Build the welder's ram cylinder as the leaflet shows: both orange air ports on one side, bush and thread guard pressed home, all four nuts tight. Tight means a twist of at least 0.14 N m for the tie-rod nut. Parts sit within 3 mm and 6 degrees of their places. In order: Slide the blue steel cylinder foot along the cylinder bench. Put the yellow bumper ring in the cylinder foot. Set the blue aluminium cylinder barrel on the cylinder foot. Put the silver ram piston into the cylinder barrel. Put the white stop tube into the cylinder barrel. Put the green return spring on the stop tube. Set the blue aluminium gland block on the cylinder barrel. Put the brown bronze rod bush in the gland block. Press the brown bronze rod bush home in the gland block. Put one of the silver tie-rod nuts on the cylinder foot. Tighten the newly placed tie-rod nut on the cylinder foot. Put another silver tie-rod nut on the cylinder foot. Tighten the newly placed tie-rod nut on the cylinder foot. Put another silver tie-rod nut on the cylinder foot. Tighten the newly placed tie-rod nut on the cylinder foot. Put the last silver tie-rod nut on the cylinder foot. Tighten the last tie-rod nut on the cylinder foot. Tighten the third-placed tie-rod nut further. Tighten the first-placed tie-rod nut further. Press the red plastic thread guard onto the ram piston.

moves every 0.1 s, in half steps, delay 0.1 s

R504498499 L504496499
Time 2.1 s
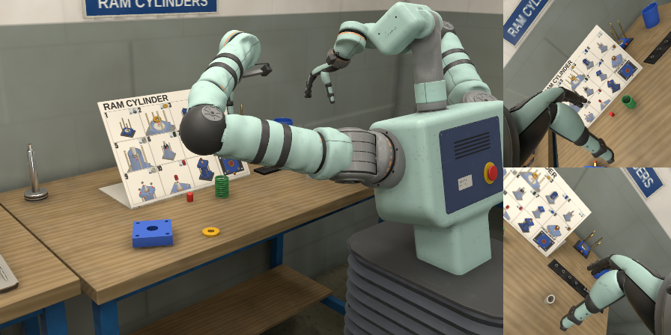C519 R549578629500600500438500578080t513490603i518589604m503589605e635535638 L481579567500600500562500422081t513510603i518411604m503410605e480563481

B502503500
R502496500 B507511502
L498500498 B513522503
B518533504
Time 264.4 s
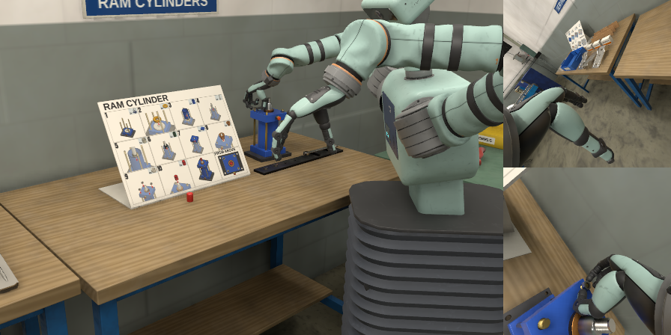C519 R503604697500600500418500557006t515525591i515553591m506536562e595544697 L523567463500600500596500527081t513510603i518411604m503410605e618527451

R502498500500536500500i500497500
R502498500500570500500t500501500i500498500
R504498497500592500500t499497500e429476483
R504496497500602500500t500504497i501493497m500500499
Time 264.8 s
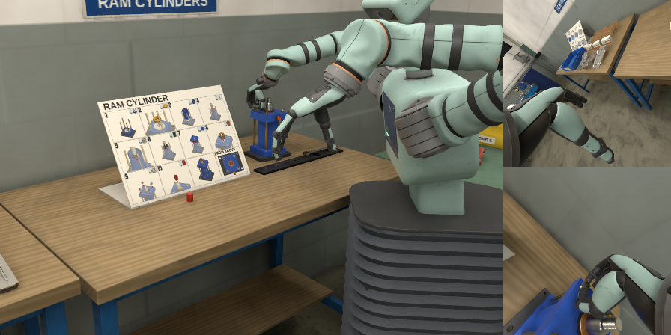C519 R504605697500600499452501588005t515526591i515551592m506536562e586541695 L523567463500600500596500527081t513510603i518411604m503410605e618527451

R502496498502606500500t501511494i502488493m500500497e405472464
R501496496502608500500t502515492i503486491
R501494496502610500500t502512494i502490494m500500497
R501496496502608498500t502511496i502490496m500500497
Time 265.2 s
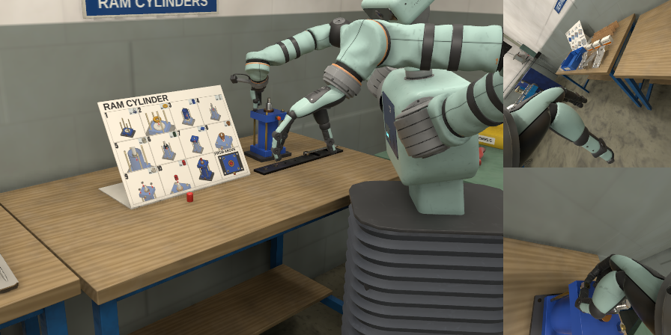C519 R504605697499600499531501595001t514528589i516547590m506536559e567537687 L523567463500600500596500527081t513510603i518411604m503410605e618527451

R502496498502608498500t502507497i501494498
R500494498502606500500t502503499i500497500m500500497
R500496498500598500500t503502499i500498499
R500498498500584500500t501499500i499501500m500500498
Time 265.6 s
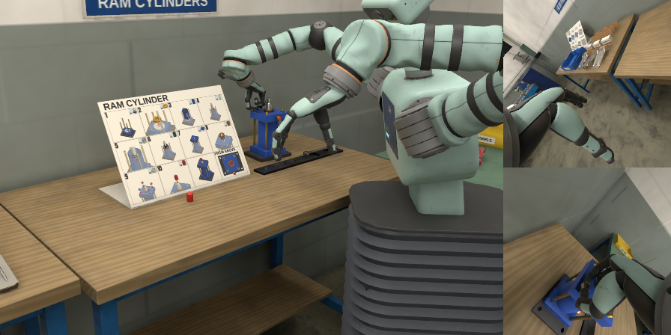C519 R504604696500600500589500545003t514527590i516548592m506536556e553540680 L523567463500600500596500527081t513510603i518411604m503410605e618527451

R500498498500550500500m500500501
R502498500500518500500m500500503
Rt501502500i501498499
Rt501504499i501495498m500500501
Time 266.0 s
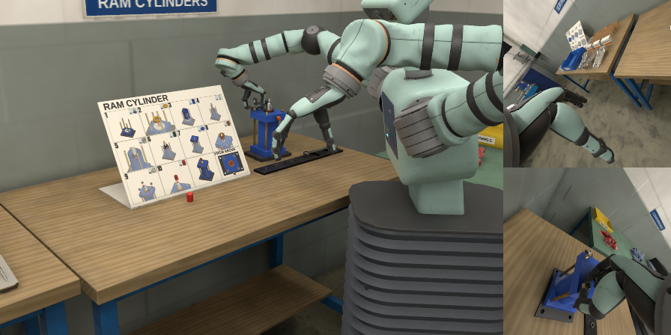C519 R504605696500600500597500523004t514526590i515550592m506536558e551542679 L523567463500600500596500527081t513510603i518411604m503410605e619527451

R502496498i501496499m500500499
R502496500500498500500t500501500i500499500m500500499
R502496500500492500500t500499500i500501500
R502498500500464500500t499497500i499502500
R504498499500432500500i499503500
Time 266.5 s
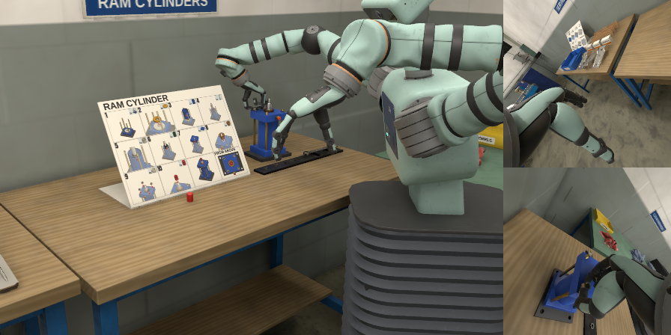C519 R504605696500600500595500530004t515526590i515550592m506536557e552541679 L523567463500600500596500527081t513510603i518411604m503410605e618527451

R504496499500412500500t499496500i499503500
R504496501500402502500t500496500i500505500m500500501
R502496502500398502500t500498500m500500503
R502496502500398500500m500500504
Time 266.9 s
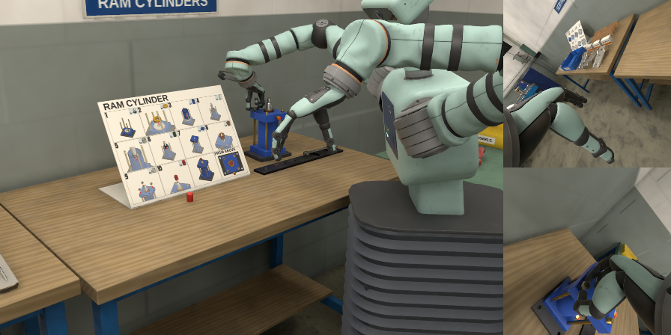C519 R504605697500600500554500584010t514522590i515554592m506536558e563537685 L523567463500600500596500527081t513510603i518411604m503410605e618527451

R502498502500400500500
R502498502498400500500m499500502
R502498502498398500500
R500496502500400500500m500500501
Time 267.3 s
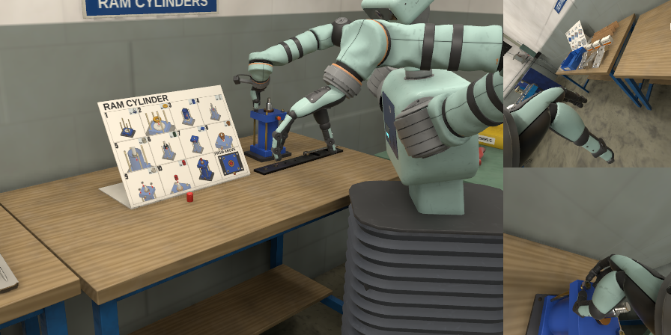C519 R504605697500600500479500598011t514522590i515556592m505536561e581539693 L523567463500600500596500527081t513510603i518411604m503410605e618527451

R502496502498408502500
R503498504498420502500
R501496504498454502500
R502496502498486500500
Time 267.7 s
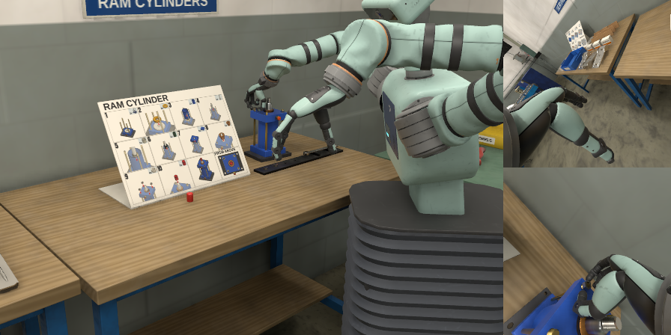C519 R504604697500600500424500565011t514522590i515556592m506536562e593543697 L523567463500600500596500527081t513510603i518411604m503410605e618527451

hold
hold
R502498502500500500500t501502500i500496499
R502498502500498500500t501505500i500494499
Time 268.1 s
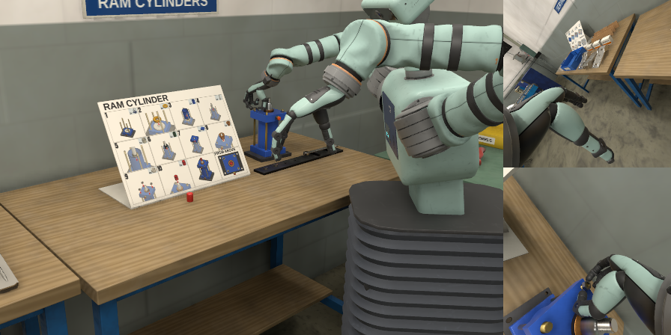C519 R503604697500600500422500563011t514522590i515556592m506536562e594544697 L523567463500600500596500527081t513510603i518411604m503410605e618527451

hold
R502498500500506500500i500497500
R504498497500536500500t500502500i500500501
R504496497500568500500t500502500
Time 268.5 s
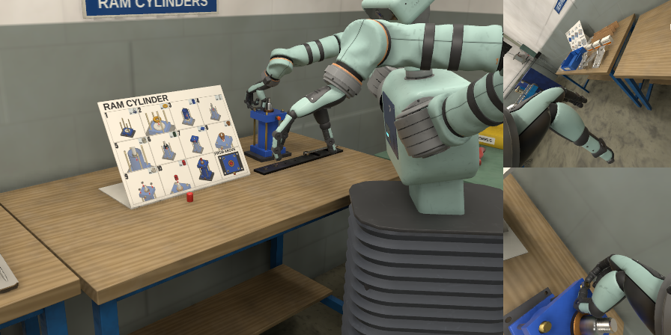C519 R504605697500600499426501567004t515527590i515551592m506536562e592543697 L523567463500600500596500527081t513510603i518411604m503410605e618527451

R502496498500590500500t500501500i500499500e427472479
R502498498502600500500t500504497i501492496m500500499
R502496498502604500500t502511494i503486492m500500497
R502496498502606500500t502513493i503486492
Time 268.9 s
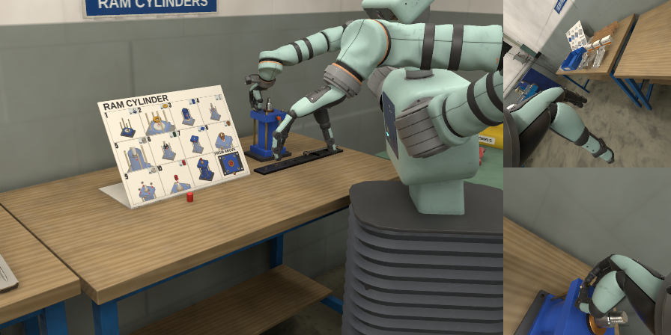C519 R504605697500600499484501599003t514527590i515550591m506536562e575538691 L523567463500600500596500527081t513510603i518411604m503410605e618527451

R499496496502604500500i502489494m500500497
R497496496502604498500t503509496i501493497m500500497
R498496498500604498500t504507497i500495498
R496496499500602500500t505504499i499497499m500500497
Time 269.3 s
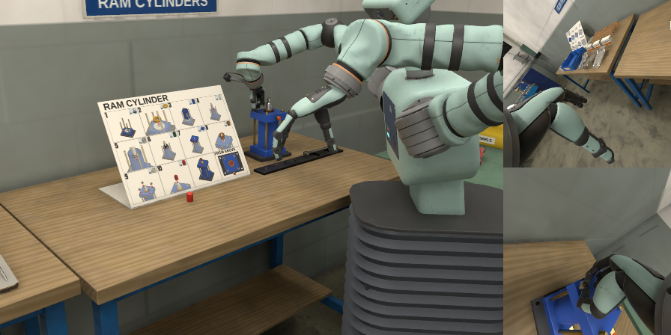C519 R505605696500600500560500580000t512529589i517547591m506536558e559538683 L524567463500600500596500527081t513510603i518411604m503410605e618527451

R496498501502596500500t504503499i500498499
R498498502500582500500t504502499i500498499m500500497
R501498504500548500500t503501499i500498499m500501499
R501498504500518500500i500499499m500501500
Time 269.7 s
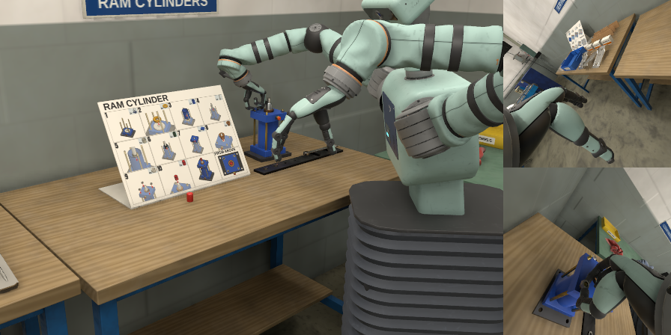C519 R504605696500600500596500527002t513528590i515549592m506536555e551542679 L523567463500600500596500527081t513510603i518411604m503410605e618527451

Rt502500500m500500502
R503498504500500500500m500500503
R503498504t501500500i500499500
Rt500501500m500500499
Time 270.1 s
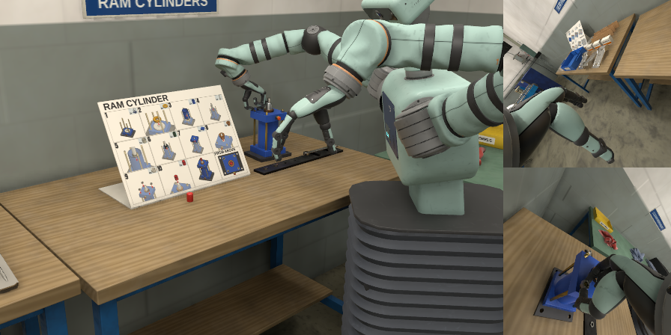C519 R504605696500600500597500524004t514526590i515549592m506537557e551542679 L523567463500600500596500527081t513510603i518411604m503410605e618527451

R503498504500492500500t500500499i500501500
R503498504500464500500t500499500i500501500
R503498504500432500500t500498500i500502500
R504496501500412500500t500498500i500502500
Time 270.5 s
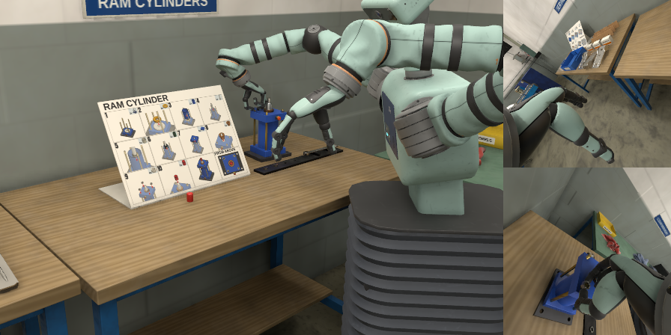C519 R504605696500600501591500542006t514525590i515551592m506537555e554540681 L523567463500600500596500527081t513510603i518411604m503410605e618527452

R504496501500402500500t500495501i499505500m500500501
R504496501498398500500t500498500m500500504
R502496502498398500500m500500505
R500498502500398500500m500500505
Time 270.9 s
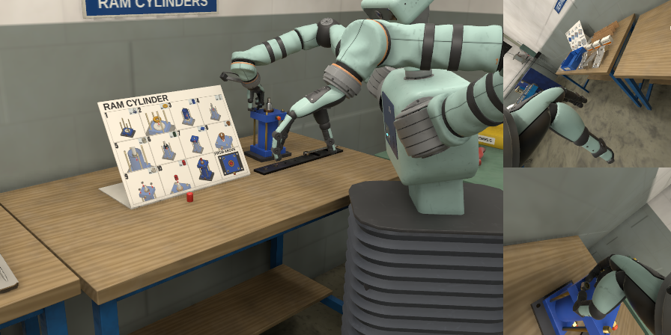C519 R504605697500600500537500593012t514522591i514556592m506537557e567537687 L523567463500600500596500527081t513510603i518411604m503410605e618527451

R502498502500398500500
R502496502498398502500i500500499m500500502
R502496502498400502500
R502498502498408500500
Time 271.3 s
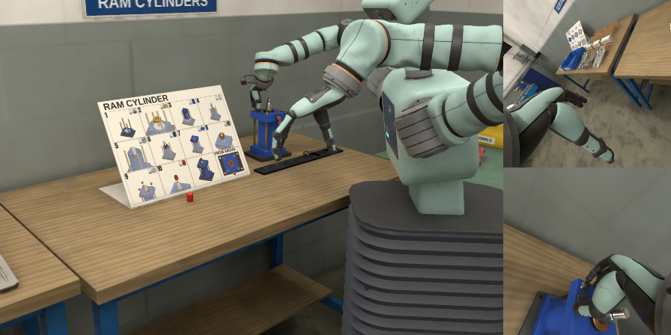C519 R504604697500600500460500591011t514522590i514556592m506537561e586541695 L523567463500600500596500527081t513510603i518411604m503410605e618527451

R500498502498422500500
R500498502498454502500
hold
hold
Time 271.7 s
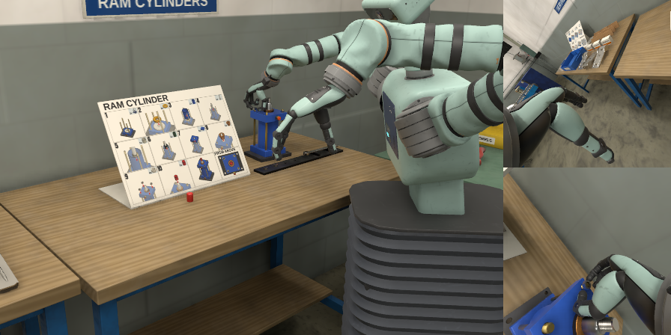C519 R504605697500600500422500563011t514522590i514556591m506537562e593544697 L523567463500600500596500527081t513510603i518411604m503410605e618527451

hold
hold
R502496502500500500500
hold
hold
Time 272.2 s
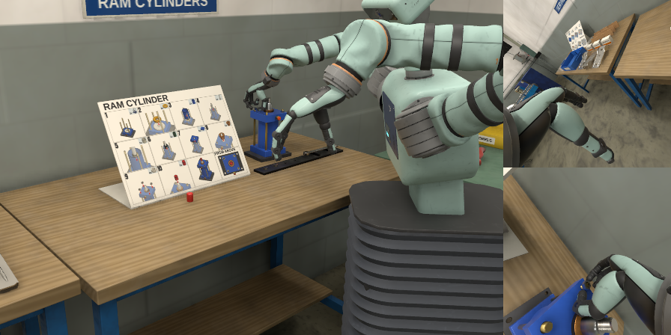C519 R504604697500600500422500563011t514522590i514556591m506537562e594544697 L523567463500600500596500527081t513510603i518411604m503410605e618527451

R502498500500516500500
R504498499500544500500t500501500
R504496499500564500500
R502496498500570500500e441476483
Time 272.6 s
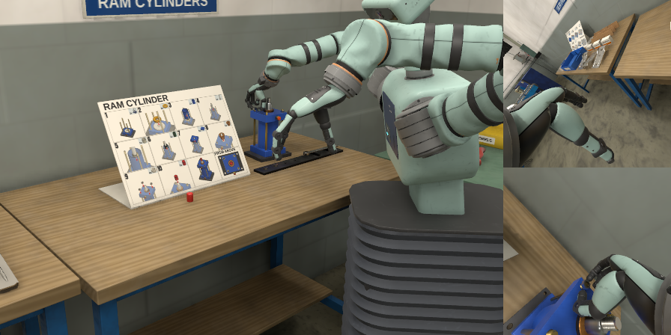C519 R504605697500600499444501583011t514523590i514556591m506537562e588542696 L523567463500600500596500527081t513510603i518411604m503410605e618527451

R502496498502556500500t500499500
R502496498502526500500t500499500
hold
hold
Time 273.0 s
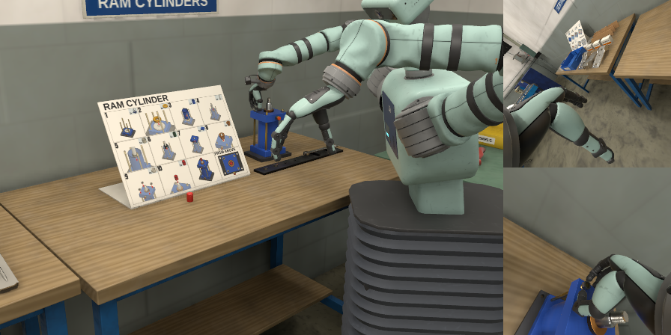C519 R504605697500600500466500594011t514522590i514556591m506537562e582539694 L523567463500600500596500527081t513510603i518411604m503410605e618527451

hold
Rt501505500i501495500
R502498500500502500500
hold
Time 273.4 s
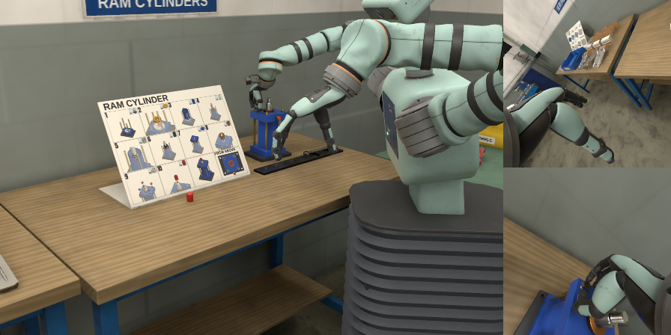C519 R504605697500600500466500594007t515525590i515553591m506537562e582539694 L523567463500600500596500527081t513510603i518411604m503410605e618527451

R502496500500506500500i500497500
R502496498500534500500
R502496498500564500500t500497500i499500500
R502498498500582500500t500505497i501493497m500500499
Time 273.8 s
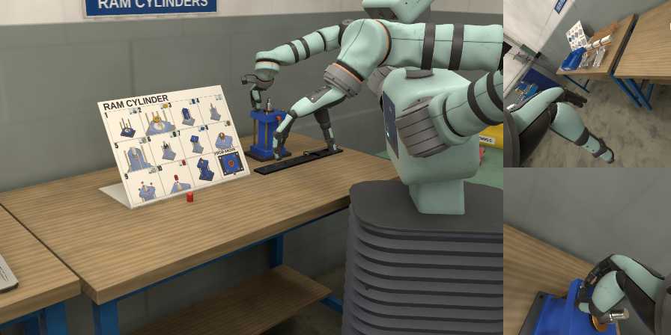C519 R504605697500600499491501600005t515526591i515551592m506537562e576538692 L523567463500600500596500527081t513510603i518411604m503410605e618527451

R502498498502590500500t501512493i503487492m500500497
R502496498502594500500t502516491i503485490
R500496498500596500500t503514493i503488492m500500497
R498496498500596500500i502489495m500500497
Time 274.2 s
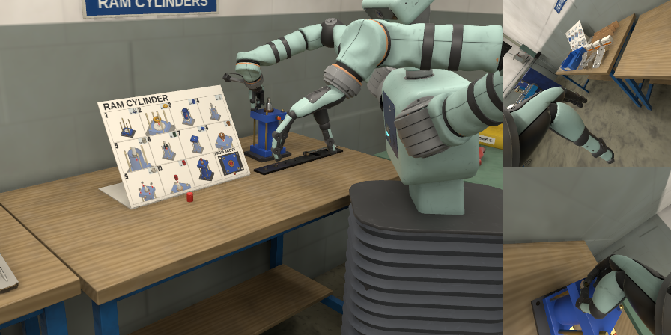C519 R505605696499600500558500581000t512529589i516546589m506537559e561538685 L523567463500600500596500527081t513510603i518411604m503410605e618527451

R496496501500592500500t504509497i501493498
R496496503500586500500t504504499i501497500m500500497
R496498503500574498500t504502499i500498499
R499498504500544500500t503498500i500501500m500500498
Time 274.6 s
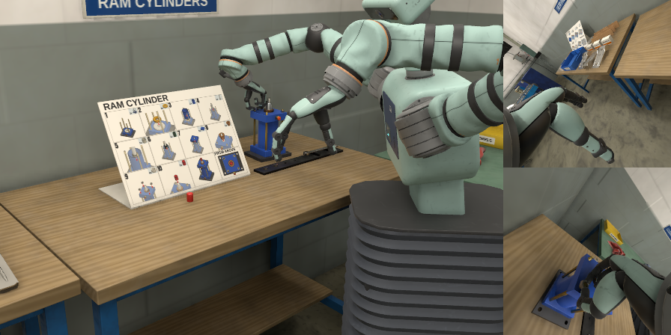C519 R504605696500600500595500530001t513528590i516548591m506537555e551542679 L523567463500600500596500527081t513510603i518411604m503410605e618527451

R501498506500516500500t502498500m500501500
Rt501498501m500500503
Rt501501500i500498499m499500504
Rt501502499m500500502
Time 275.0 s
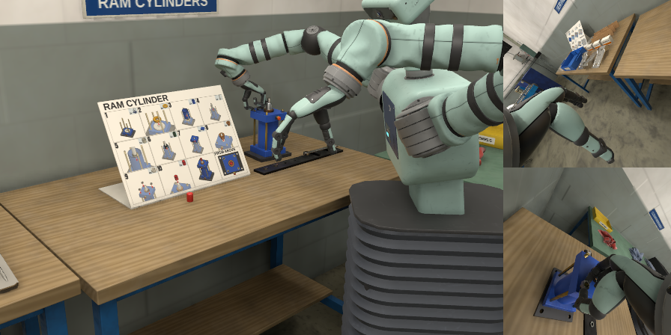C519 R504605696500600500597500523005t514526590i515550592m506537557e550542679 L523567463500600500596500527081t513510603i518411604m503410605e618527451

Rt500501500i500499500m500500499
R502498502500492500500t500500499i500501500
R503498504500464500500t500499500i500502500m500500498
R503498504500432500500t500498500i500502500
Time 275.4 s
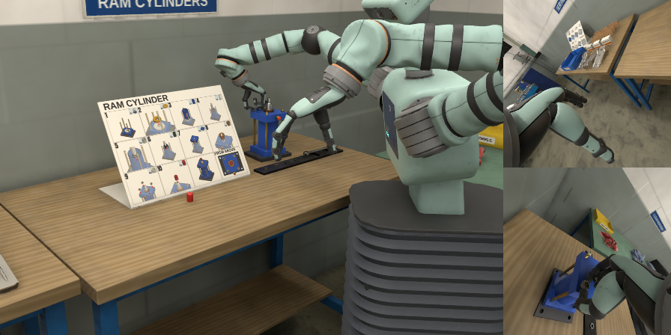C519 R504605696500600500594499534006t514526590i515551592m506537556e552541679 L523567463500600500596500527081t513510603i518411604m503410605e618527451

R504496501500410502500t500497500i500502500
R504496501498400500500t500496500i500503500m500500499
R504496501498398500500t500498500i499504500m500500503
R502496502500400500500m500500505
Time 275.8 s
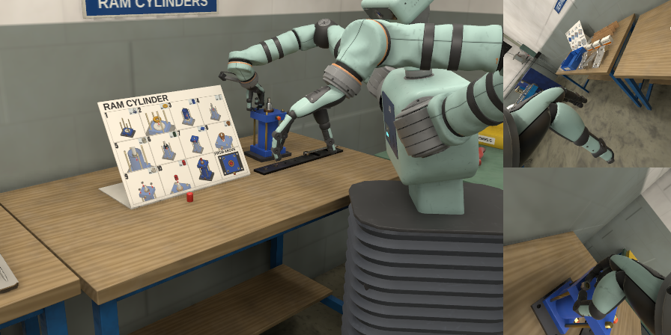C519 R504605697500600500546500589011t514522590i515554592m506537556e563537685 L523567463500600500596500527081t513510603i518411604m503410605e618527451

R502498502500400500500
R502498502498398500500m500500504
R500496502498398502500
R502496502498400502500
